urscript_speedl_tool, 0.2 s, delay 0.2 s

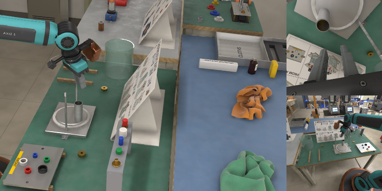R -179 895 1450, 20 97 16, -64 0 77, 25. Camera 1841, 4 54 84, 100 -7 0

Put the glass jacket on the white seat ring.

speedl(in_tool([-0.179, 0.138, -0.022, 0.01, -0.07, -0.04]), a=5)
rq_move(199)
